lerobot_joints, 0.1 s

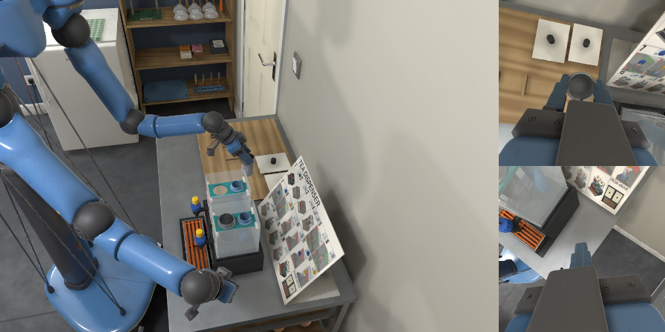R joints 23 44 48 35 -91 -87, 684 -332 200, 24 52 -82, 91 -42 0, 0. L joints -5 17 90 -14 -76 25, 656 218 187, 54 19 -82, 34 -94 0, 47. Torso joints 780. Base. Camera 785 -861 1194, -8 71 -70, 99 14 3
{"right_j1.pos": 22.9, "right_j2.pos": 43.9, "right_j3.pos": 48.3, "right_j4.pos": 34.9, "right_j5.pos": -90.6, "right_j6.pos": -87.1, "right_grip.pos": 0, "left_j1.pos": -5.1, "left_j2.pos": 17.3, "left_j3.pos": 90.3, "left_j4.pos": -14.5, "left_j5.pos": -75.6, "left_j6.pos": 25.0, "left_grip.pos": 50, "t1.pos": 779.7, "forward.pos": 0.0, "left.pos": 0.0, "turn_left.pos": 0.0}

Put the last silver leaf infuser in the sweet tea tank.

{"right_j1.pos": 22.9, "right_j2.pos": 43.8, "right_j3.pos": 48.4, "right_j4.pos": 34.9, "right_j5.pos": -90.6, "right_j6.pos": -87.1, "right_grip.pos": 0, "left_j1.pos": -8.7, "left_j2.pos": 17.7, "left_j3.pos": 97.7, "left_j4.pos": -16.0, "left_j5.pos": -84.1, "left_j6.pos": 26.1, "left_grip.pos": 45, "t1.pos": 779.7, "forward.pos": 0.0, "left.pos": 0.0, "turn_left.pos": 0.0}
